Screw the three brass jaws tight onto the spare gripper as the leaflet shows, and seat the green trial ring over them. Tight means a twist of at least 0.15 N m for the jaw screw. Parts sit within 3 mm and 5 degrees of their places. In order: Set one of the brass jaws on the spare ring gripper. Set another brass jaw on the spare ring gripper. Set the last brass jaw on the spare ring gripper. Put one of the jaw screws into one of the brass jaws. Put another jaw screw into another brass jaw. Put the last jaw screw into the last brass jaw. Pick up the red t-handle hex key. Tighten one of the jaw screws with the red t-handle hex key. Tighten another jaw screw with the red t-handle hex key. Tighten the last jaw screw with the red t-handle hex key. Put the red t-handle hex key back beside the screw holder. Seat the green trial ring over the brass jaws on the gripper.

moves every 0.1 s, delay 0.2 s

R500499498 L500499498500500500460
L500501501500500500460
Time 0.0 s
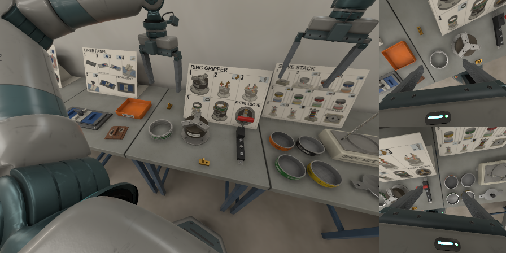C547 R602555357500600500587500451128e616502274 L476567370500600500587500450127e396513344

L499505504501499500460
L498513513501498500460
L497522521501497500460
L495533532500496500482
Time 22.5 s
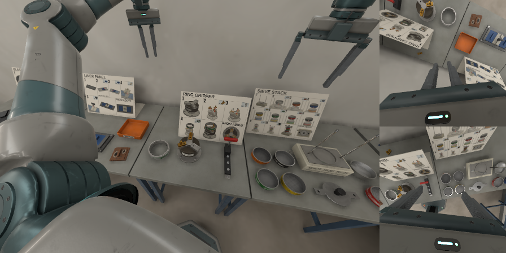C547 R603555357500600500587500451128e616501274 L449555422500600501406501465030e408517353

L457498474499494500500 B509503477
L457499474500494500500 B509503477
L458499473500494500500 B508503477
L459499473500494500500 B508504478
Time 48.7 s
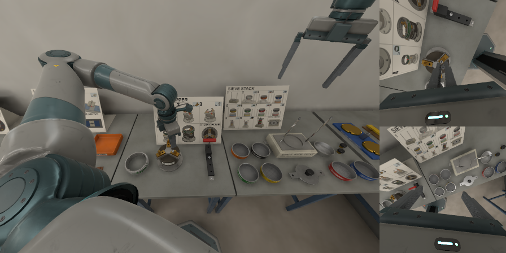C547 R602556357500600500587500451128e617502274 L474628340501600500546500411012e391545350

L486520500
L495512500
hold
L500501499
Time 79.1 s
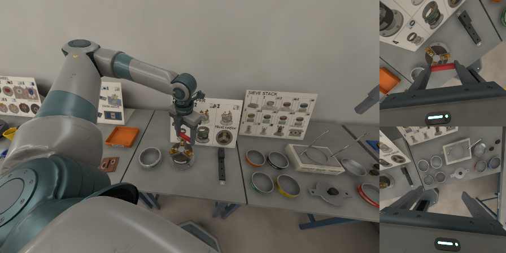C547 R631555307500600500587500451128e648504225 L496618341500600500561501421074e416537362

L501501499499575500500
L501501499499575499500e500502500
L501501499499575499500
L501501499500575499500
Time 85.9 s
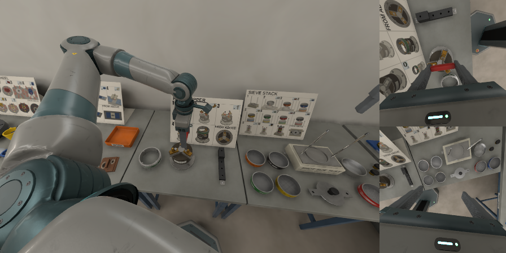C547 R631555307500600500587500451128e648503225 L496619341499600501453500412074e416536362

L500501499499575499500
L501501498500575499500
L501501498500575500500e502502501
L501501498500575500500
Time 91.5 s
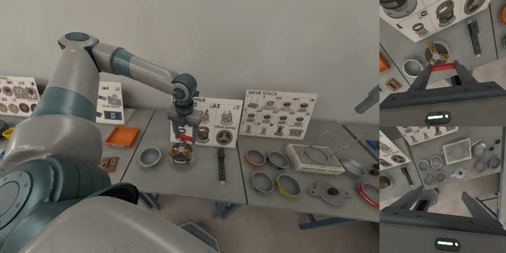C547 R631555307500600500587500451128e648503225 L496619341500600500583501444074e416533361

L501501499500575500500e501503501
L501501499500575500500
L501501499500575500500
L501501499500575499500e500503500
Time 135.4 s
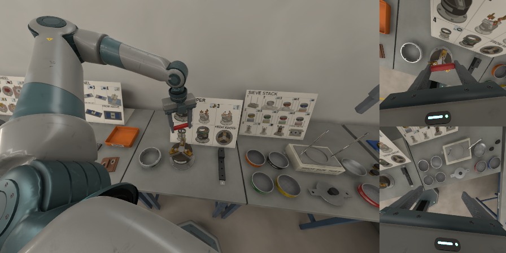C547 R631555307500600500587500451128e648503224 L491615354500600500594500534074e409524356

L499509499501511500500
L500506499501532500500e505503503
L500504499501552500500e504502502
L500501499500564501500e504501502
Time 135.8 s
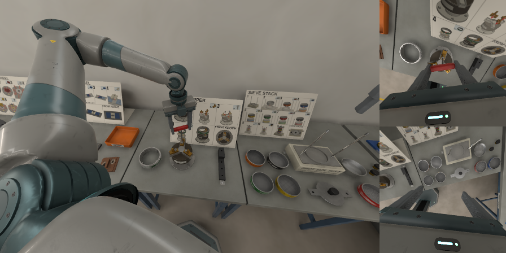C547 R631555307500600500587500451128e648503224 L491617354500600500596500528074e409526357

L500500499500569501500
L500501499500570501500
L500501499500570500500e502504502
L500501499500570500500
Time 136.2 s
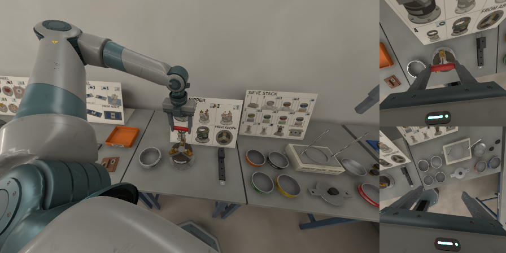C547 R631555307500600500587500451128e648503224 L491618354500600500587500451074e409526357

L500501499500571500500
L500500499500571500500e501503501
L500500499500570500500
L500500499500570500500
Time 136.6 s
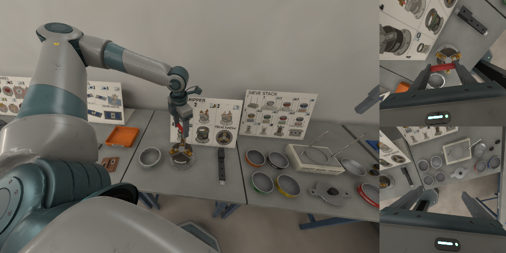C547 R631555307500600500587500451128e648503225 L491618354500600500536500407074e409528358

L500500498501570500500e502505502
L500500498501571500500
L499501498500571500500e501503501
L499501499500570500500
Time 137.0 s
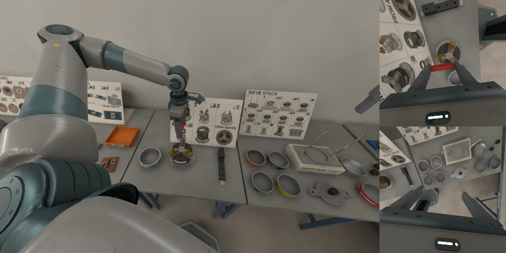C547 R631555307500600500587500451128e648503224 L491618354500600500460500408074e409529358

L499501499500570500500
L499501499500570500500e500504501
L499501499500570500500
L499500499500570500500
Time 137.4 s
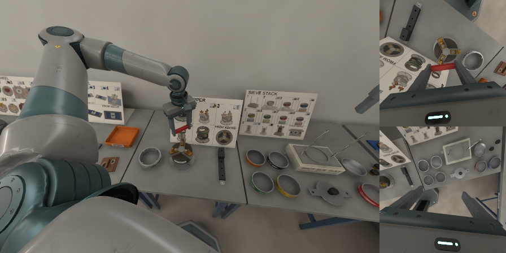C547 R631555307500600500587500451128e648503225 L491618354500600500407500464074e408530358

L499500499500570500500e501503501
L499500499500570500500
L499500499500571500500
L499500499500570500500e502504501
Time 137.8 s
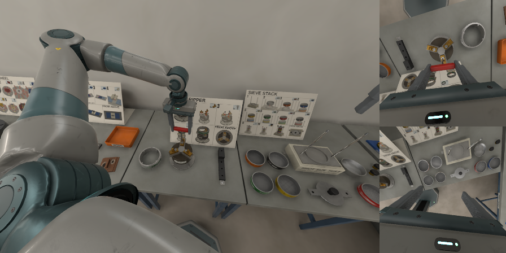C547 R631555307500600500587500451128e648503224 L491619354500600500413500550074e408531358

L499500499500559500500
L500500499500537500500
hold
L500500499500506500500
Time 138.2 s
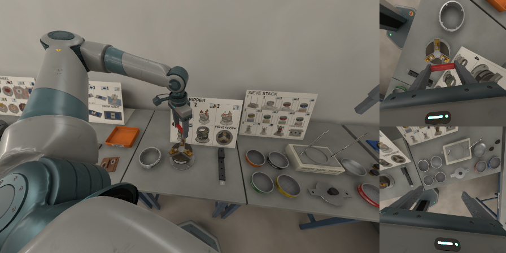C547 R631555307500600500587500451128e648503224 L491618354500600500464500593074e408532358

hold
hold
hold
L500496499500494500500
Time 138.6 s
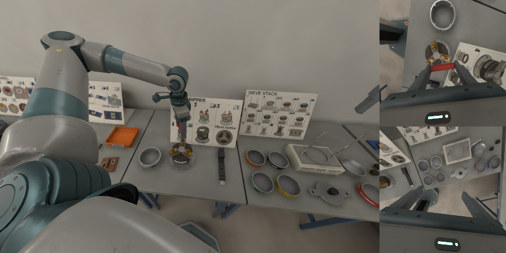C547 R631555307500600500587500451128e648503224 L491618354500600500469500595074e408532358

L500492499500485500500
L500492499500466500500e502495500
L500494499500448500500e502494500
L500497499500436500500e503494500
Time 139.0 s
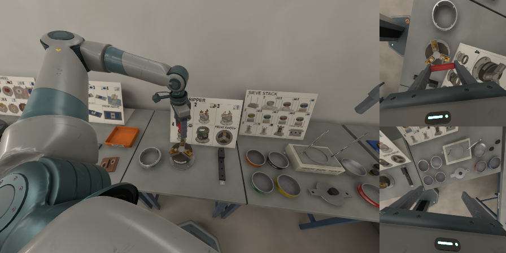C547 R631555307500600500587500451128e648503224 L491617354500600500455500589074e408531357

L500498499500430500500
L500499499501429500500e503497501
L500499499500428500500e502495500
L500499499500428500500
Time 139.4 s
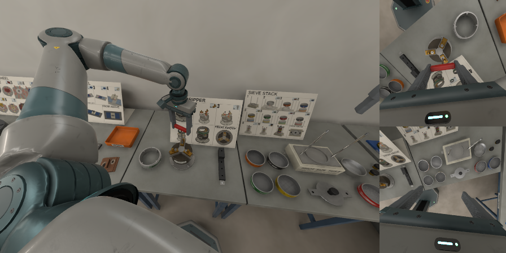C547 R631555307500600500587500451128e648503224 L491616354500600500406500535074e408529357

L500499499500427500500
L500499499501427500500e503497501
L500499499501427500500
L500499500500428500500e502493500
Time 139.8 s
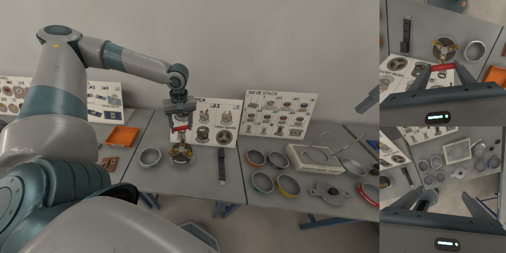C547 R631555307500600500587500451128e648503224 L491616354500600500410500456074e409528357

L500499500500428499500
L499499500500427499500
L499499499500427500500e503496500
L499499499500427500500
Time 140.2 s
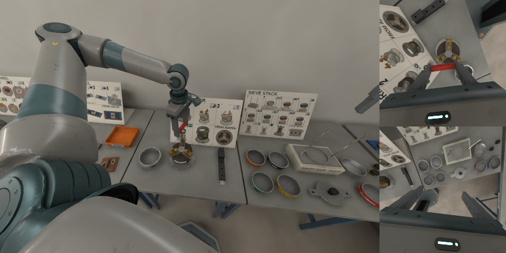C547 R631555307500600500587500451128e648503224 L491616354500600500481500402074e409527357

L500499499500428500500e504495501
L500499499500428500500
L499499499500427499500e503493499
L499499499500427499500
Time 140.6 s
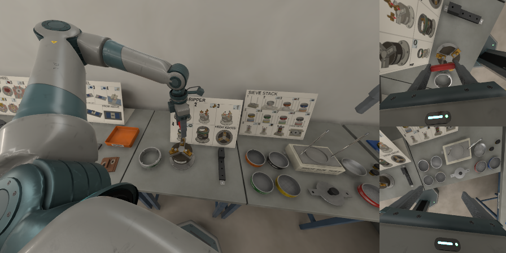C547 R630555307500600500587500451128e648503224 L491617354500600500550500413074e409525357

L499499499500427499500
L499498499500428500500e503496500
L499499499500428500500
L499499499500427500500e504494500
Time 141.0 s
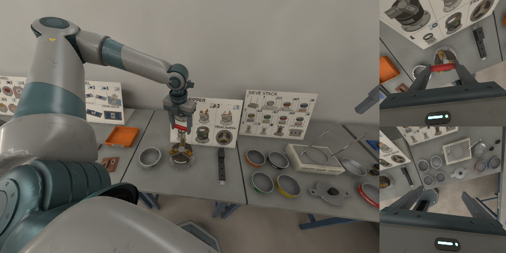C547 R631555307500600500587500451128e648503224 L491616354500600500597500477074e409524356

L499499498500427499500
L500499498500427499500e503493499
L499500498500431499500
L499503498500450500500
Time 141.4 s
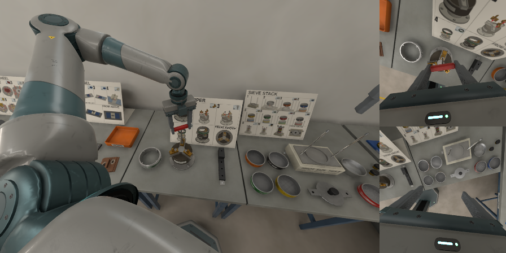C547 R631555307500600500587500451128e648503224 L491616354500600500577500564074e410522356

L500507499500476500500e501511504
L500507499500512500500e500517505
L500504500500542500500e498515504
L500501500500562500500
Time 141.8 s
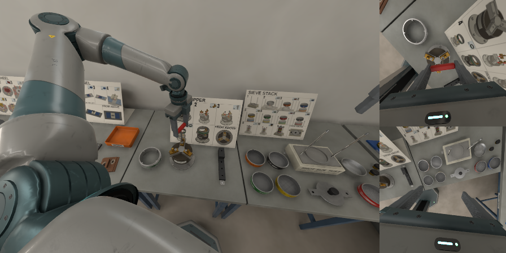C547 R631555307500600500587500451128e648503224 L491618354500600500562500579074e410523357

L500501500500571500500
L500501500501574500500e500506502
L500501500500575500500
L500501500500575500500
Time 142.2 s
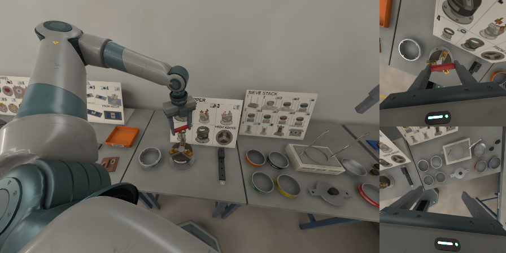C547 R631555307500600500587500451128e648503225 L491618354500600500597500524074e410527357

L500501500500575500500e502505502
L500501499501575500500
L500501499501575499500e502503501
L500501499501575499500
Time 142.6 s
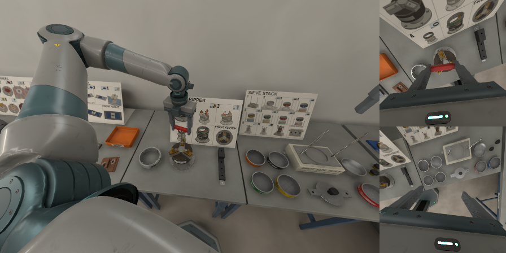C547 R631555307500600500587500451128e648503225 L491619354499600499583500444074e409528358

L500501499500575500500
L500501499500575500500e500503501
L500501499500575500500
L500501499501575500500
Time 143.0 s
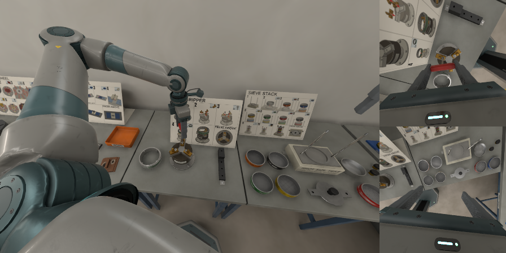C547 R631555307500600500587500451128e648503225 L491619354500600500503500400074e409529358

L500501499501575499500e501505501
L499501499501575499500
L499501499500575499500
L500501499500575500500e500502501
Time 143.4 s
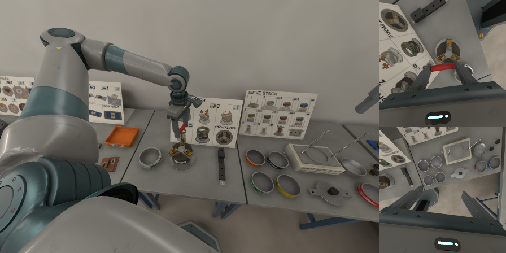C547 R631555307500600500587500451128e648503225 L491619354500600500428500430074e409530358

L500501499501575500500
L500501499501575500500
L499501499501575500500e500503501
L499501499500575500500
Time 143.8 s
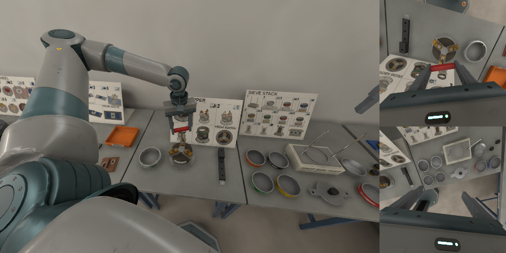C547 R631555307500600500587500451128e648503225 L491618354499600500400499496074e409531358

L499501499500575500500
L499501499500575500500e501504501
L499501500500571500500
L499501500500551500500
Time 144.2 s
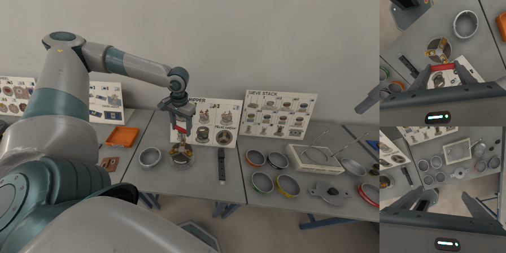C547 R631555307500600500587500451128e648503225 L491619354499600500438500578074e408532358

L499500499500529499500
hold
hold
L500500499
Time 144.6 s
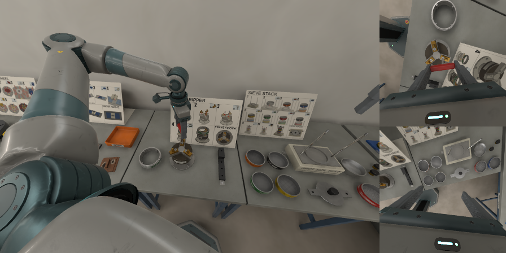C547 R631555307500600500587500451128e648503224 L491619354500600500467500595074e407533358

hold
L500498499500497500500
L500494499500492500500
L500492499500477500500e501492499
L500492499500458500500
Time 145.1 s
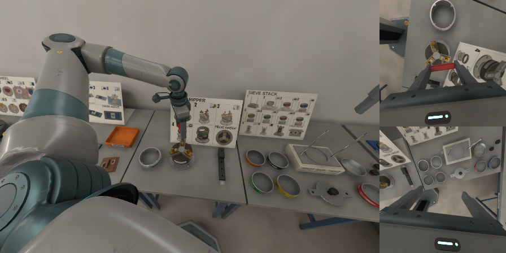C547 R631555307500600500587500451128e648503224 L491619354500600500465500594074e408533358

L500495499500441500500
L500498499500432500500e505497501
L500499499500429500500
L500499499500428500500e505496501
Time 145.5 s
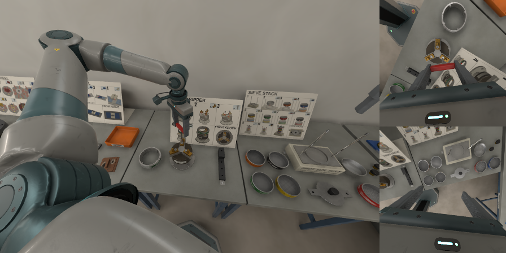C547 R631555307500600500587500451128e648503224 L491617354500600500428500569074e408531357

L500499499500428500500
L500499499501428500500e504496501
L500499499501428500500
L500499499500428500500e503494500
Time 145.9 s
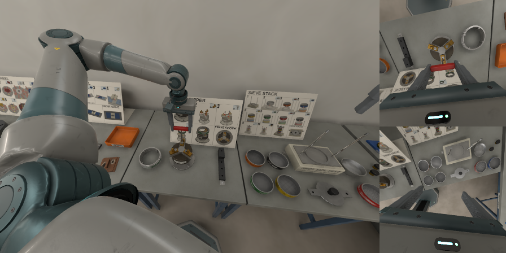C547 R631555307500600500587500451128e648503224 L491617354500600500401500485074e408530357

L500499499500427500500
L500499500500427500500
L500499500500427500500e503497501
L499499499500427499500
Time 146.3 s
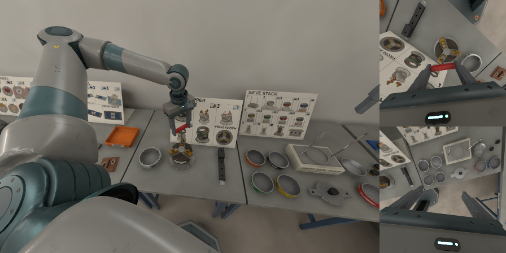C547 R631555307500600500587500451128e648503224 L491617354500600500435500424074e409528357

L499499499500427499500e501494499
L499499499500428499500
L499499499500428500500
L500499499500428500500e504497501
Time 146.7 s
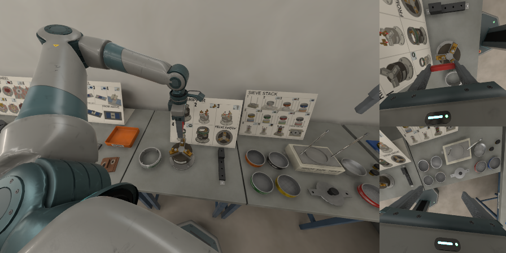C547 R631555307500600500587500451128e648503224 L491617354500600500511500401074e409527357

L499499499500427500500e503495500
L499499499500427499500
L499499499500427499500e502495499
L499499499500427499500
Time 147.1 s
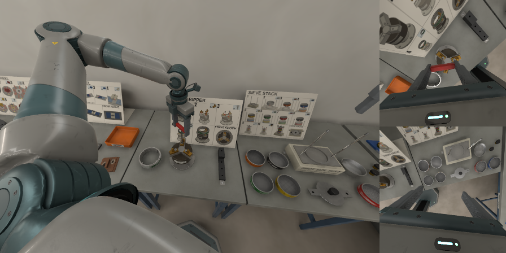C547 R631555307500600500587500451128e648503224 L491617354500600500580501440074e409526357

L499499499500427500500
L499499499500427500500e503494500
L500499499500428500500
L500499498500428499500
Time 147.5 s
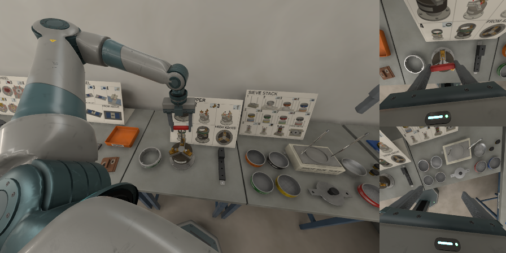C547 R631555307500600500587500451128e648503224 L491617354500600500596500528074e409524356

L500501498500440499500e503496500
L499506498500461499500
L499507499500494500500
L499505499500528500500
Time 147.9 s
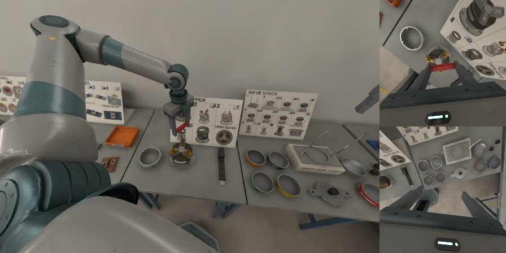C547 R630555307500600500587500451128e648503224 L491617354500600500556500583074e410523356

L500503500500554500500
L500501500500567500500e501505502
L500501500500572500500
L500501500501574500500
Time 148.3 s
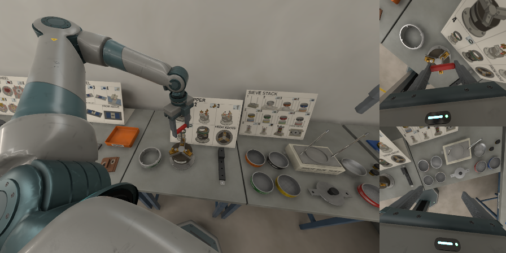C547 R631555307500600500587500451128e648503225 L491619354500600500585500552074e410525357

L500501499501575500500e501504502
L500501499501575500500
L500501499501575500500
L500501500500575500500e503505502
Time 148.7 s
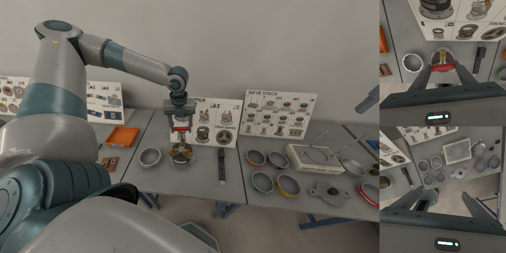C547 R631555307500600500587500451128e648503225 L491619354500600500598500482074e410526357

L500501500500575500500
L500501499500574500500e502503501
L500501499501574500500
L500501499501575500500
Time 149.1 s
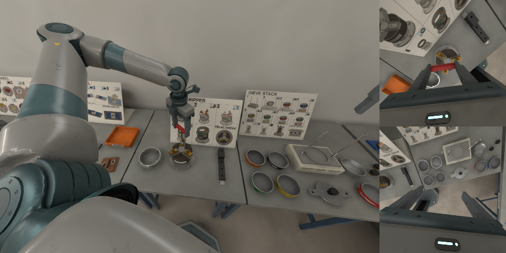C547 R631555307500600500587500451128e648503225 L491619354500600499544500410074e409527358

L500501499501575500500e501505502
L500501499500575500500
L500501499500575500500e500501501
L500501499500575500500
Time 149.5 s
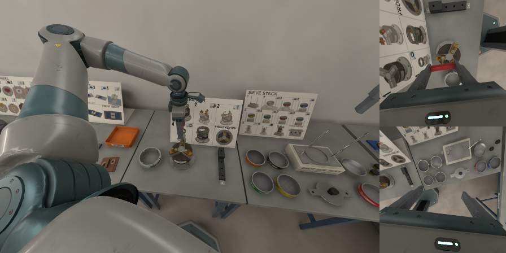C547 R631555307500600500587500451128e648503225 L491619354499600500463500407074e410529358

L499501499501575499500
L499501499501575499500e499503500
L499501499500574499500
L499501499500574500500
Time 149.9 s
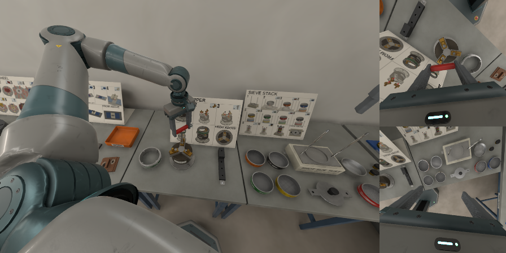C547 R631555307500600500587500451128e648503225 L491619354499600500410499456074e409529358

L499501499500574500500
L499501499501575500500e501505501
L499501499500575500500
L499501499500575500500e500502501
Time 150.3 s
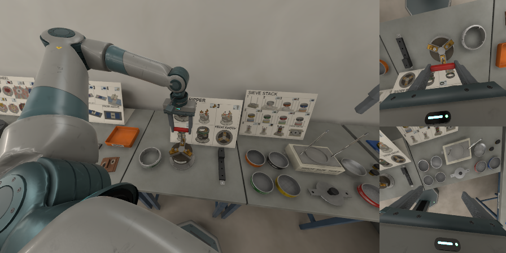C547 R631555307500600500587500451128e648503225 L491619354499600500407500536074e409531358

L499501500500562500500
L499501499500540500500
hold
hold
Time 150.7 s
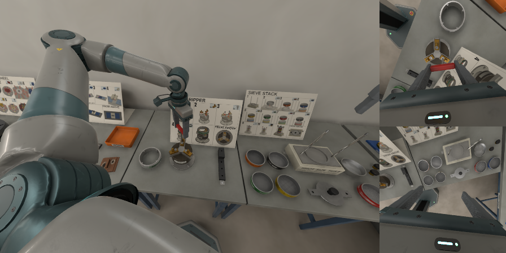C547 R631555307500600500587500451128e648503225 L491619354500600500463500593074e408531358

hold
hold
L500496499500495499500
L500492499500486499500
